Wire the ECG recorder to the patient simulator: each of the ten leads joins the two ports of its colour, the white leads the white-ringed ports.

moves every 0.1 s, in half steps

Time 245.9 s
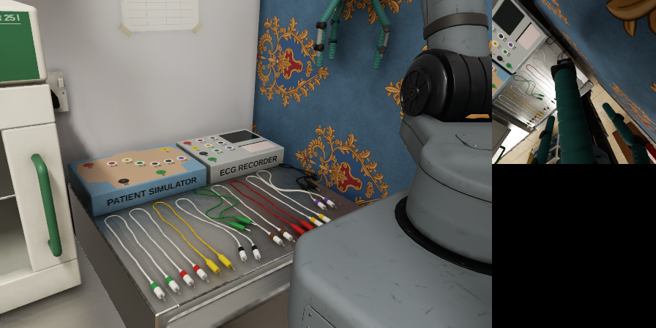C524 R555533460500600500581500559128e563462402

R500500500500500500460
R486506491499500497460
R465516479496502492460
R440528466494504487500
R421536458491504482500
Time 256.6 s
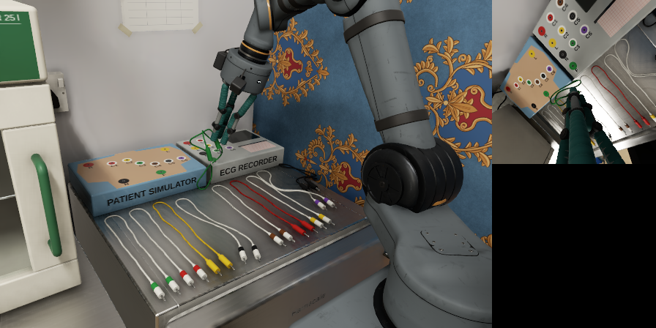C524 R490577459470595509580520556012e541495402

R511496451482504466500
R511498451482504466500
R509500450482504466500
R511500451482504466500
R511502451482504466500
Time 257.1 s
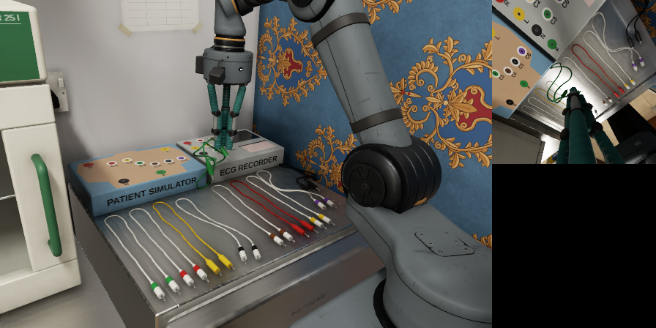C524 R493576446500600494586503551012e527498403

R511502449482504466500
R511504449482504466500
R513504451482504466500
R513506451480504466500
R514506452480504466500
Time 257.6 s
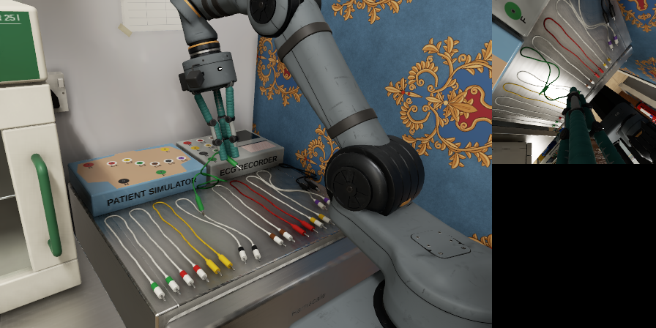C524 R496577432529593477586485548012e513505405

R514508458482504466500
R513508462481504468500
R513508469481504468500
R512508472483504469500
R510508478488502479500
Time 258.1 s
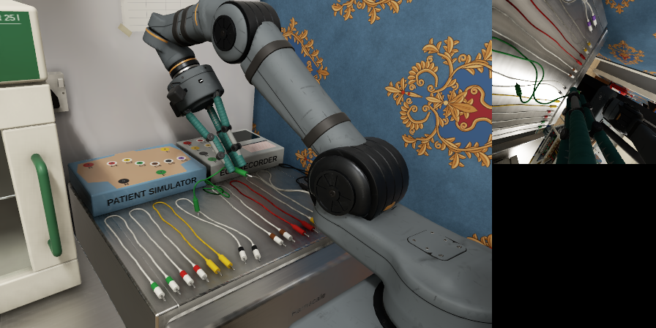C524 R500579423553576461581468549012e499516408

R508508484493500489500
R507504492
hold
hold
hold
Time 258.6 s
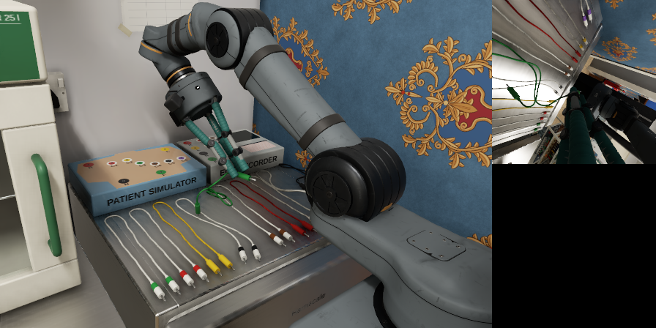C524 R501580421556572459580466550012e498517408

hold
hold
hold
R502490494
R506480487
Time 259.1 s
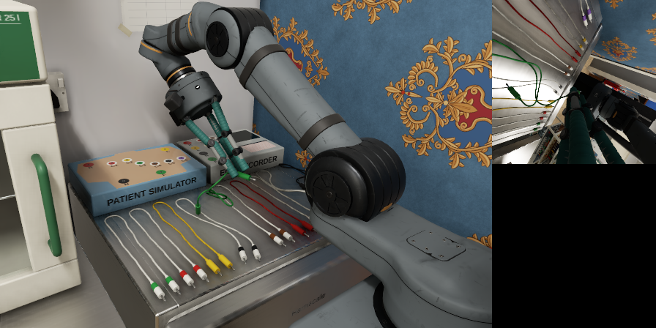C524 R501579421556572459580466550012e498516407

R515474476
R521474465
R528484457
R532496452
R533506452
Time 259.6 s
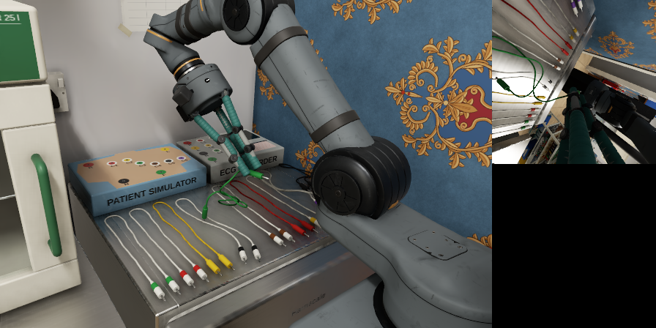C524 R507574411557572460580466550012e505505401

R527516459
R515528476
R501536496
R492540512
R486542521
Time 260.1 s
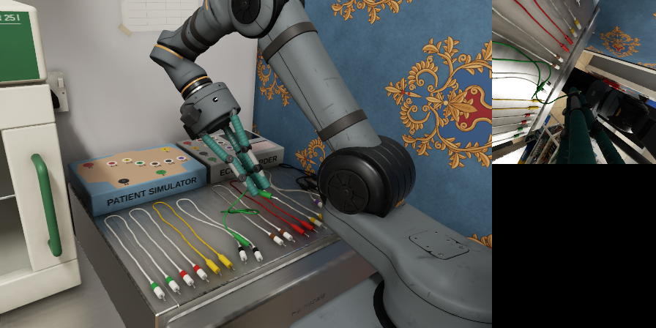C524 R510582406557571459580465550012e507505400

R485540524
R483540526502500501500
R483540526
R487540525
R490540524
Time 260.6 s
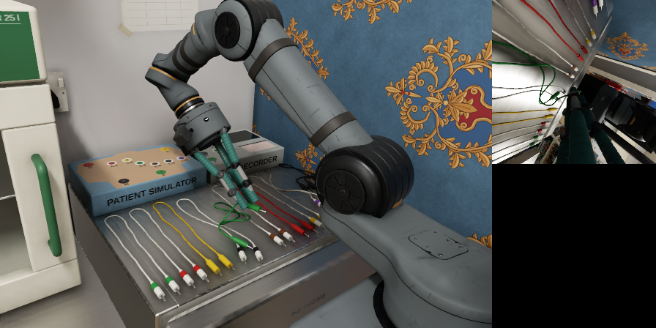C524 R506593413557571459579465550012e501514406

R493540521
R494540517
R495538513
R497534508e500524513
R499528502
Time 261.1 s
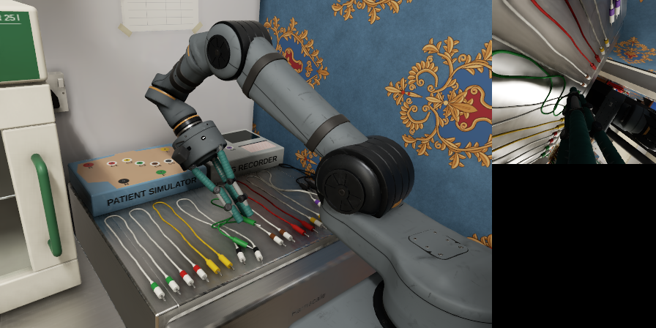C524 R505604417557571459579465550012e498523411

R502520501
R500514500
R498508499
hold
hold
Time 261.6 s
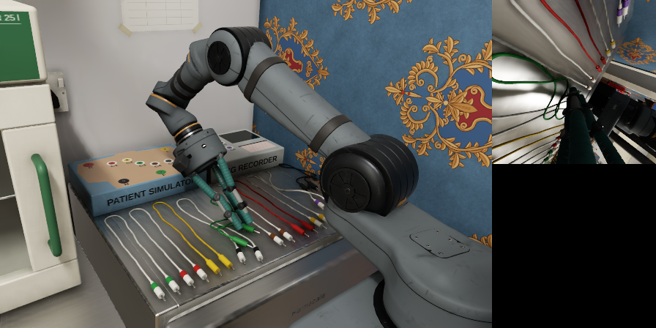C524 R505608417557572459580465549012e498524411

hold
R503492499500502500500
R505486498500504500500
R511488493500508500500
R515494488500512500500
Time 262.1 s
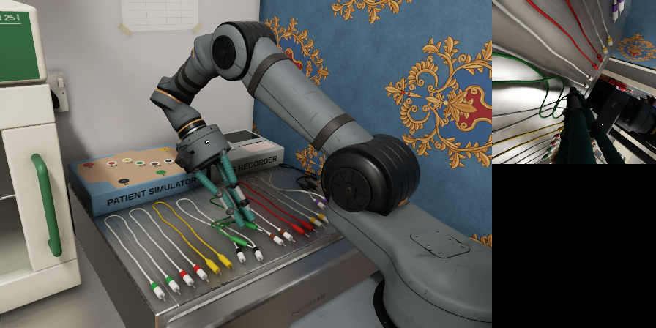C524 R506605416555572457582465546012e500522411

R517502487500514500500
R515506488498514499500
R509510493
R505510498
R500506500
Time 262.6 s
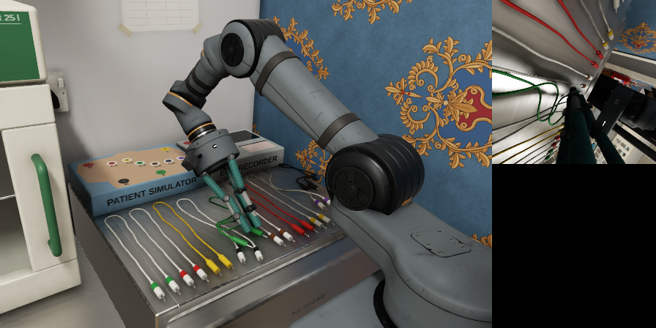C524 R509607414551571452585465540012e503521413

hold
R500500500
hold
R500500500500500500510
R500500500500500500507
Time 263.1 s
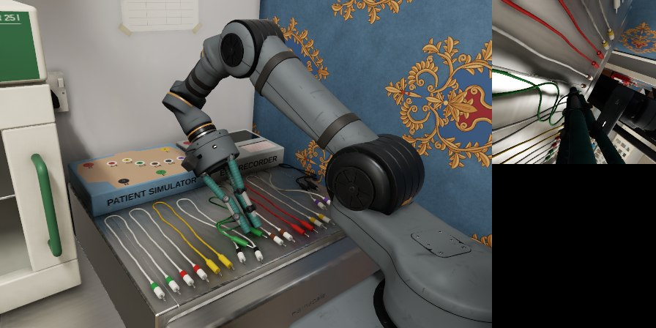C524 R509608414551572453585465540014e503521413

hold
hold
R500498500
R498492499
R494482498502498501500
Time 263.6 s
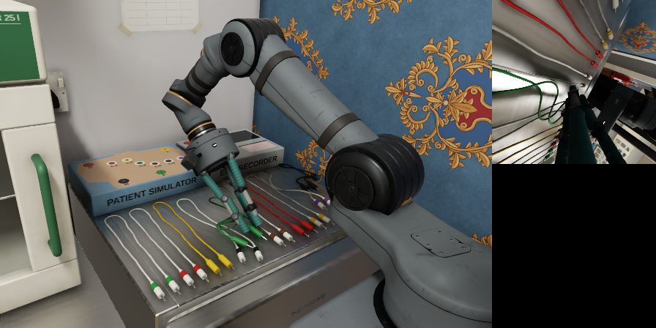C524 R509606414551572453585465540019e503521413

R484476492504490506500
R473472486508480513500
R462472481509474516500
R457474479510474514500
R457480479510474514500
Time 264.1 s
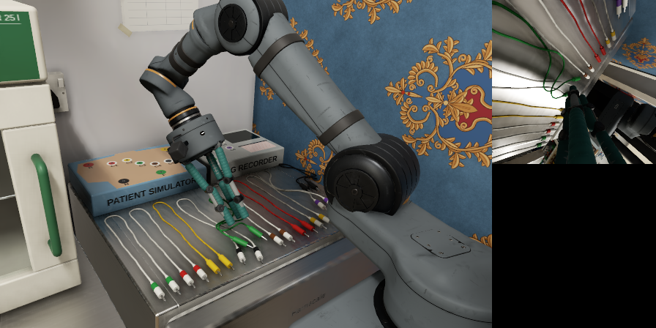C524 R499599409550581470579471554019e502511402

R462486482508476513500
R473492486505484510500
R484496492502492505500
R492500497501496503500
hold
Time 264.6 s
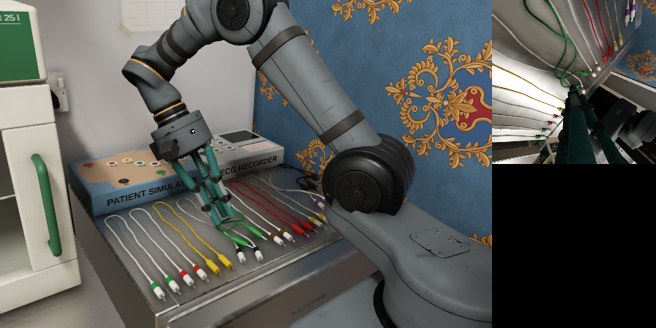C524 R494598407547585479574474562019e502506394

hold
hold
hold
R515514493499500502500
R531528483501498503500
R533532484501498503500
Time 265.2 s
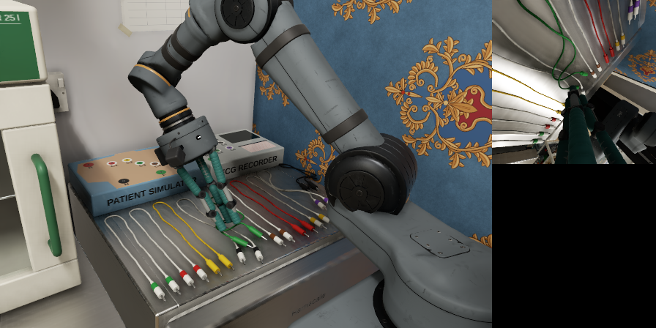C524 R498601405547586479574475562019e504505394

R524532487501498503500
R513526494
R505518498
hold
R501502498
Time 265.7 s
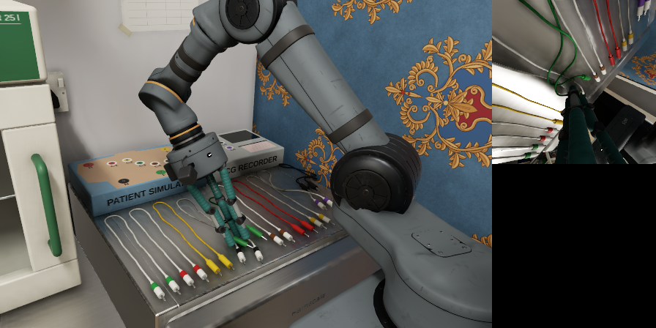C524 R501607403546586480574475563019e504505394

hold
R500500500
hold
hold
R500500500500500500480
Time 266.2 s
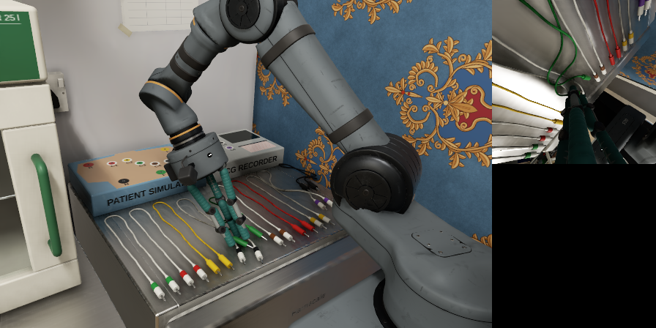C524 R501607403546586480574475563019e505505394

hold
R500502500
hold
hold
hold
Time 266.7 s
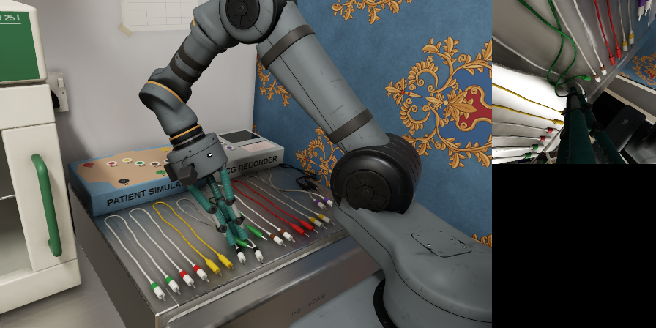C524 R501607403546586480574475563013e504505394

R494486504506504506500
R490470509514510513500
R483458518519514519500
R477454524522516522500
R467452533524518523500
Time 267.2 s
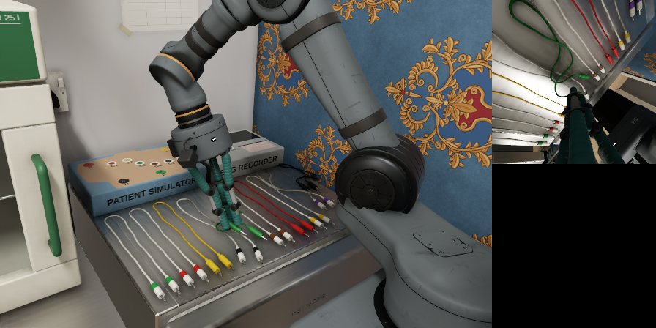C524 R497599407532594489583478552012e515497389

R462454538524518523500
R458456541524516523500
R458460543524516521500
R455464546524518523500
R452468547526516524500
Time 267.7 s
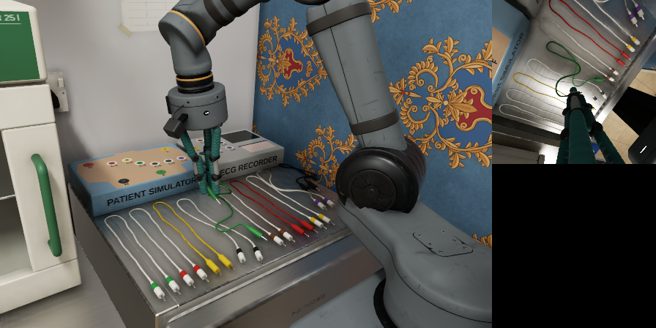C524 R486587418511599507594487533012e524491384

R451470549526516524500
R449474548526516524500
R449478550526518524500
R450480553526516524500
R450484553526516524500e500504500
